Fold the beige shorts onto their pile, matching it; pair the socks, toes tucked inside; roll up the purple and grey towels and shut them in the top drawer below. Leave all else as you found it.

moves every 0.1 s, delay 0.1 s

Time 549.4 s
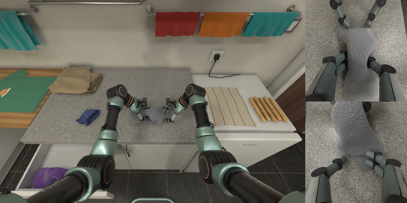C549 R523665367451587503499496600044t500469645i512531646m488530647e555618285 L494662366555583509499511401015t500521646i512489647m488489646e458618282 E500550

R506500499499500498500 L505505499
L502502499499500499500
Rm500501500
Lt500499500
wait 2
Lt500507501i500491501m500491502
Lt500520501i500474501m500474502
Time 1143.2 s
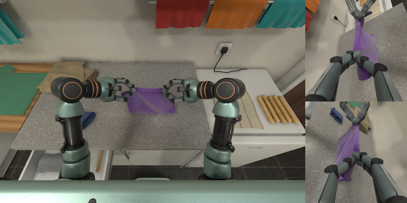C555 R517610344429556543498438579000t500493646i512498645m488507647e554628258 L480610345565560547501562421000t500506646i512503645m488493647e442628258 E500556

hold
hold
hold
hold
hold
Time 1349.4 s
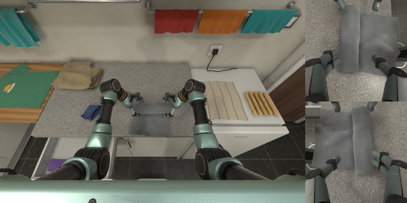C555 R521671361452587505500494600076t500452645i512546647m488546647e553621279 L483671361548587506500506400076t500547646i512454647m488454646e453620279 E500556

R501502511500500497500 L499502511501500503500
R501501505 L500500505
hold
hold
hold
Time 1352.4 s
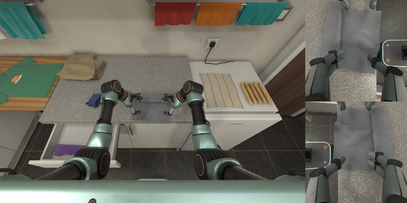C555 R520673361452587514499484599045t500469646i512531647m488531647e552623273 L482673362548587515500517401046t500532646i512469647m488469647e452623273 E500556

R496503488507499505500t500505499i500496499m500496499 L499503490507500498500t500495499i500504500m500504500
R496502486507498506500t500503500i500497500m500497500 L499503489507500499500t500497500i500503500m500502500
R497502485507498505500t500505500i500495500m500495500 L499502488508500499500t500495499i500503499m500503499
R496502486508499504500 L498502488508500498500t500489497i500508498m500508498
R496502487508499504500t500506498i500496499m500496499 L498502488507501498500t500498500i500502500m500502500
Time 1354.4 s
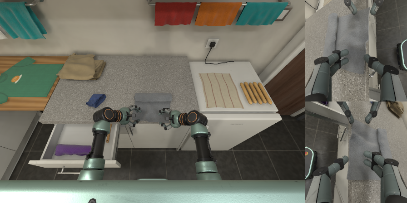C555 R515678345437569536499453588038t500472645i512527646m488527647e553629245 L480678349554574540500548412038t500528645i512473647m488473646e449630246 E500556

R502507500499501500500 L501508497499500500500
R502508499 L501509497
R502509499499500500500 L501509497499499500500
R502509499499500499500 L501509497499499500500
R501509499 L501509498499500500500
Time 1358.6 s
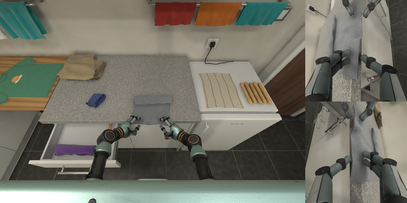C555 R516690343438541567500415552024t500481644i512521646m488522646e555629234 L481689343554557562500573432025t500521644i512479646m488478645e449629232 E500556

R500501499505500500500m500501501 L500500499503500500500m500499502
Ri500501500 L500500499m500498502
Rm500499500
hold
hold
Rm500498499 Lm500501500
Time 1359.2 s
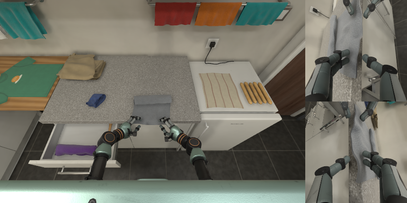C555 R516691344438537569500412547030t500476645i512523647m488523647e556629234 L481690343554555564500576434030t500523645i512477646m488476647e449629231 E500556

L501499499
hold
Lm500501499
hold
Lm500501499
hold
R500499499499500500500t500505500i500495500m500495500 Lt500495500i500504500m500505500
R500497500498500500500 L500498500501500499500
R500495500497500500500t500505500i500495500m500495500 L500497501502500499500t500495500i500504500m500505500
R500495500496500500500t500505500i500495500m500494500 L500496501501500500500t500495500i500504500m500506500
R499494500495500500500t500505500i500495500m500494500 L500496501t500495500i500504500m500506500
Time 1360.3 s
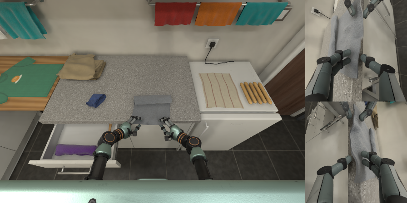C555 R516690344438539568500413550020t500482645i512518647m488520647e555629234 L481689343554554565501576436020t500518645i512481646m488480647e449629231 E500556

R500494501493500500500t500505500i500495500m500494500 L500496501499500500500t500495500i500504500m500506500
R500494501491500500500t500505500i500495500m500494499 L500495501497500500500t500495500i500504500m500506499
R500493501489500500500t500505500i500495500m500493499 L500495501496500500500t500495500i500504500m500506499
R500493501488500500500t500505500i500495500m500494499 L500495501495500500500t500495500i500504500m500506499
R500494501488500500500t500505500i500494500m500494500 L500496501494500500500t500495500i500504500m500505500
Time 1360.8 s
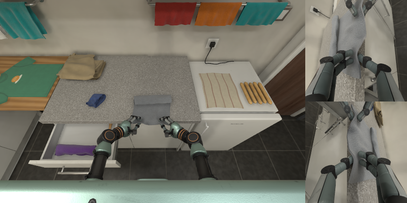C555 R516687344438549561500422562005t500489645i512511647m488512647e554629235 L481687344554557562501573432006t500511645i512487646m488488647e450629233 E500556

R500495501489500500500t500505500i500494500m500495500 L500496500494500500500t500495500i500504500m500505500
R501496500490500500500t500505500i500494500m500495500 L500496500494500500500t500494500i500504500m500506500
R501497499494500500500t500506499i500493499m500494499 L500497499496500500500t500494499i500505500m500507499
R500498499497500500500t500502499i500492498m500493499 L500499499498500500500t500493499i500505500m500503499
Ri500496498m500493499 Lt500497499i500506500
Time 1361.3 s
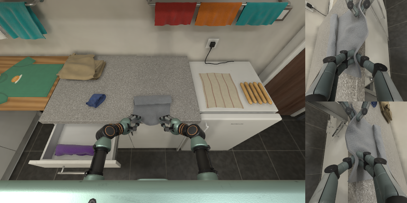C555 R516686344438558552500433574000t500492647i512507649m488508648e554629237 L481686345554562557501567426000t500508647i512491647m488490648e450629234 E500556

Rt500505498i500495498m500497499 Lt500497498i500507499
Rt500512495i500491496m500494496 Li500508499
Rt500517492i500486494m500489494 Lt500492497i500505498m500506498
Rt500521490i500483492m500486493 Lt500485494i500508496m500510496
R500500500t500520490 Lt500479490i500513493m500514494
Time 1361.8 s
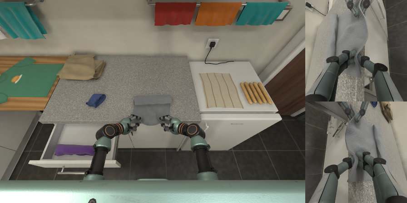C555 R516686345438559552500433575000t500492647i512506648m488506647e554629238 L481686345554562557501567426000t500508647i512493648m488490648e450629234 E500556

Lt500479489i500515493m500516493
Li500515493
hold
R500500499
R500499499 L500499499
R501495500500500499500 L501494499499500500500
R501489501499501499500 L501489500
R500483503499501499500 L501482502499500500500
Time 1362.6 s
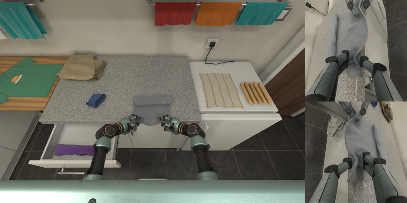C555 R516685345439559552499433575000t500492647i512506648m488506647e554629237 L481685344554563556501566425000t500506647i512493648m488491647e450629234 E500556

R500479504499501499500 L500478504
R500477506499500500500 L500477507499500500500
R501478508 L500478509
R501478510 L501478510
R501479511 L501478510
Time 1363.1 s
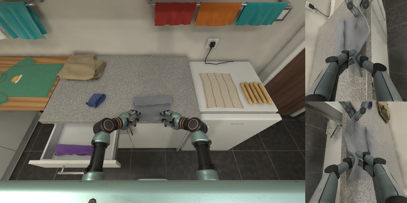C555 R517674348439560552499435576000t500492647i512506648m488506647e553629240 L481674348554564555501565424000t500506647i512493648m488491647e451629237 E500556

R500478511499500501500 L501478511
R500478510 L500479510499500500500
R501478509 L500478510
R501478509500499500500 L500478509
R501479509 L501478509
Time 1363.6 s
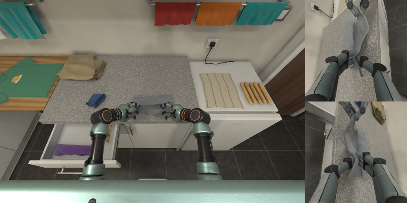C555 R517663354439561551500436577000t500492647i512506648m488506647e553629245 L481662354554564554501564423000t500506647i512493648m488491647e452629243 E500556

R501477509 L501478508500501499500
R501478508 L500477508
R501478508 L500478508501501499500
R501477508 L500478508
R501477507501500500500 L501477508
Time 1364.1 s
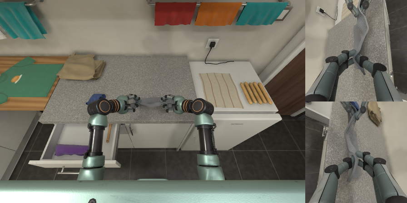C555 R517653359438561550499436577000t500492647i512506648m488506647e553629251 L481652358555563554501565424000t500506647i512493648m488491647e451629249 E500556

R501478506 L501477507500501499500
R502477506 L501477506
R501477505 L500477505501501499500
R501476504 L500477504
R500476503501499501500 L500476502501501499500
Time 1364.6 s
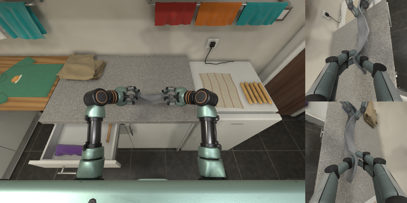C555 R518641363438560551499435576000t500492647i512506648m488506647e552628257 L482641362557562554501565424000t500506647i512493648m488491647e451628255 E500556

R500476501502499501500 L500476501501501499500
R500476500 L500476501502501499500
R500476500501499501500 L500476501502501499500
R500477501501499501500 L500477500501501498500
R500476501502499501500 L500476500501502498500
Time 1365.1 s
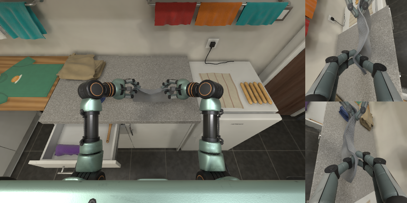C555 R518629364437558551499433575000t500492647i512506648m488506647e553627262 L482629364559560555501567426000t500506647i512493648m488491647e450627260 E500556

R500476500 L500476500
R500475499502500501500 L500475500502501499500
R500476499 L500476499502501498500
R500476499502499500500 L500476499502502498500
R500475499 L500476499
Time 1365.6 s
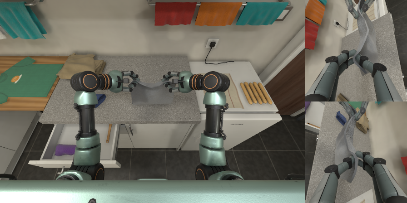C555 R518617364436556553500431573000t500492647i512506648m488506647e552626266 L482617364562557554501569427000t500506647i512493648m488491647e447626266 E500556

R500476499502500500500 L500476499502502499500
R500476498502500501500 L500476498502502498500
R500477497502499502500 L499477496502502498500
R500476495502498502500 L500476495502502498500
R501477494502498502500 L500476495502502498500
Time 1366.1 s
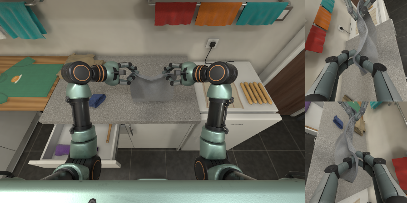C555 R518605364435553553500429570000t500492647i512506648m488506647e553624271 L481605363565554554500571429000t500506647i512493648m488491647e445624271 E500556

R501476494502498502500 L500476495502502498500
R501477495502498502500 L500477494502502498500
R500476495502498502500 L500477494502502498500
R500476494502498502500 L500477494502502498500
R500477494502498502500 L500476494502502498500
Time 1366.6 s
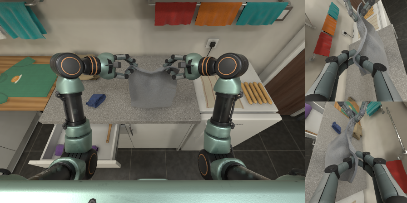C555 R518593361431549553500427568000t500492647i512506648m488506647e556622277 L481593361568550554500573432000t500506647i512493648m488492647e440622276 E500556

R500478494502497502500 L500477494502502498500
R500482494502497502500 L500482494502502498500
R501486495 L500487495502502498500
L500493497
R500497498501500500500
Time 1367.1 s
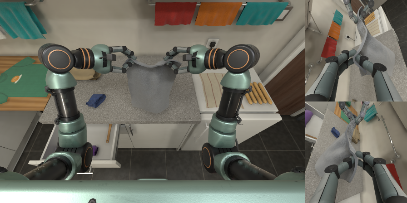C555 R518584359428546552499425566000t500492647i512506648m488506647e559620281 L482584359572545553501575434000t500506647i512493648m488492647e437620280 E500556

L500499499
hold
hold
hold
hold
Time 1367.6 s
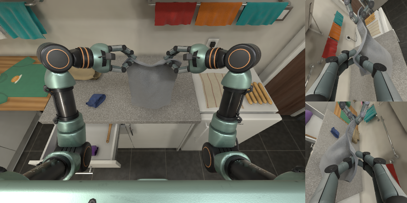C555 R518584359428546552499425566000t500492647i512506648m488506647e559620281 L482584359572545553501575434000t500506647i512493648m488492647e437620280 E500556

hold
hold
hold
hold
hold
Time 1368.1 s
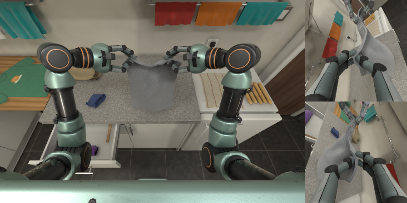C555 R518584359428546552499425566000t500492647i512506648m488506647e559620281 L482584359572545553501575434000t500506647i512493648m488492647e437620280 E500556

hold
hold
hold
hold
hold
